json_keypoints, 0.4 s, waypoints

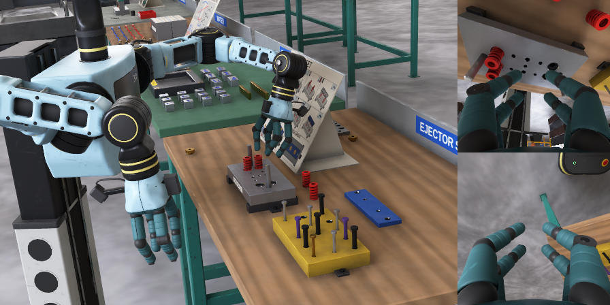R 270 -451 1020, 14 0 -99, 0 100 0, 22, tips 19 -19 131, 19 19 131, -19 19 131, -19 -20 131. L 402 222 943, -29 -21 -93, 61 -79 -1, 31, tips 19 23 131, 19 -24 131, -19 -23 131, -19 23 131. Base. Camera 521 -1387 1521, -13 93 -34, 99 11 -8
{"right": {"points": [254.0, -450.9, 1138.9, 270.3, -471.9, 1020.0, 270.3, -429.4, 1020.1], "thumb": [18.6, -19.2, 131.2], "index": [18.6, 19.5, 131.3], "middle": [-18.6, 19.5, 131.3], "ring": [-18.6, -19.5, 131.3]}, "left": {"points": [437.4, 247.7, 1054.7, 417.9, 201.9, 942.6, 387.0, 242.3, 943.0], "thumb": [18.6, 23.4, 131.2], "index": [18.6, -23.7, 131.1], "middle": [-18.6, -23.3, 131.0], "ring": [-18.6, 23.3, 130.9]}, "base": [0.0, 0.0, 0.000]}

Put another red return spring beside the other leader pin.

{"right": {"points": [253.9, -451.6, 1138.9, 270.4, -472.5, 1019.9, 270.3, -430.0, 1020.1], "thumb": [18.6, -18.7, 131.2], "index": [18.6, 19.2, 131.4], "middle": [-18.6, 19.2, 131.4], "ring": [-18.6, -19.9, 131.4]}, "left": {"points": [531.2, 185.3, 1017.9, 501.6, 147.2, 905.2, 483.1, 194.1, 905.5], "thumb": [18.6, 23.2, 130.6], "index": [18.6, -23.8, 131.0], "middle": [-18.6, -23.4, 130.9], "ring": [-18.6, 23.1, 130.9]}}
